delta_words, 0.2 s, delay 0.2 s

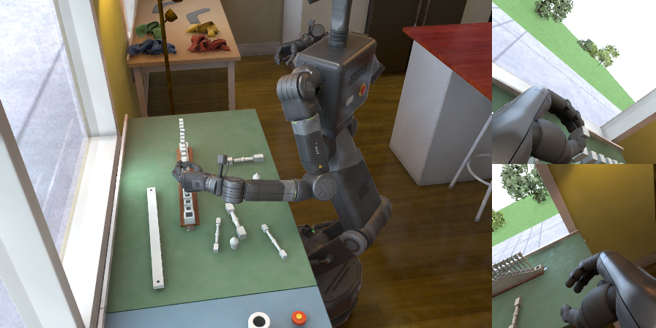R 169 816 1890, -32 50 -81, -93 0 37, 24, tips 15 27 124, 24 66 125, 6 66 125, -10 40 66, -22 39 59. L -209 882 1192, -36 12 92, 93 0 37, 10, tips 15 -33 124, 24 -57 125, 7 -59 125, -10 -43 56, -22 -42 51. Base. Camera 1893, 0 59 80, 100 0 0

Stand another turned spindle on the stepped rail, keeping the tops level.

R right 0 open 1t501499500i500500500m500500500r500500500l500500499 L down 12 away 14 tipaway 3 cw 1 tipleft 1 close 10t502479493i498511496m499510496r500501500l500500500
